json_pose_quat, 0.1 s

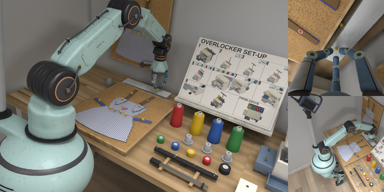R 611 -64 44, 2 -1 -100, 100 4 2, 18, tips 0 -17 147, 15 8 146, -14 9 147. Base. Camera -525 -574 668, 78 40 -49, 50 -86 9
{"arm": {"position": [0.611, -0.064, 0.044], "rotation": [0.011, 0.694, 0.720, 0.002], "gripper": 0.018, "thumb": [0.000, -0.017, 0.147], "index": [0.015, 0.008, 0.146], "middle": [-0.014, 0.009, 0.147]}, "base": [0.000, 0.000, 0.000]}

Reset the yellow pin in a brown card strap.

{"arm": {"position": [0.612, -0.064, 0.044], "rotation": [-0.002, 0.716, 0.698, 0.001], "middle": [-0.015, 0.009, 0.147]}}
